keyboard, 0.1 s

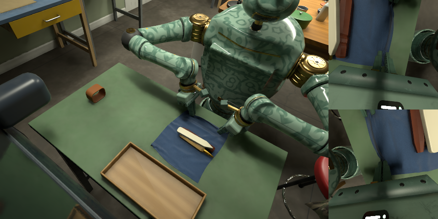R 165 645 537, 26 94 -22, -64 0 -77, 2. L 279 649 452, -27 94 22, 63 0 78, 10. Base. Camera 1505, 5 76 64, 100 -7 0

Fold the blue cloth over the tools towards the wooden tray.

R> x1 L> a1 s1 x3
